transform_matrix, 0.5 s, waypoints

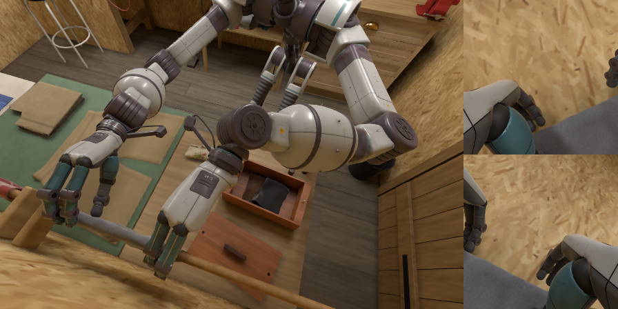R 1051 73 1266, 79 44 -42, 40 13 90, 48, tips 21 24 153, 30 92 154, 6 92 154. L 1000 246 1266, 65 0 -76, -74 -24 -63, 44, tips 21 -26 153, 30 -90 154, 6 -90 155. Camera 974 356 1690, -40 -27 -88, -59 81 2
right matrix: -0.457 0.405 0.792 1.051 0.886 0.134 0.443 0.073 0.073 0.904 -0.420 1.266; gripper: 0.048; thumb: 0.021 0.024 0.153; index: 0.030 0.092 0.154; middle: 0.006 0.092 0.154
left matrix: 0.183 -0.738 0.650 1.000 -0.970 -0.241 0.000 0.246 0.157 -0.631 -0.760 1.266; gripper: 0.044; thumb: 0.021 -0.026 0.153; index: 0.030 -0.090 0.154; middle: 0.006 -0.090 0.155

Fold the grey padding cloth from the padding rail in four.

right matrix: -0.455 0.404 0.793 1.053 0.888 0.133 0.441 0.074 0.072 0.905 -0.420 1.264; thumb: 0.021 0.023 0.153
left matrix: 0.184 -0.737 0.651 1.001 -0.970 -0.242 0.000 0.246 0.158 -0.631 -0.759 1.263
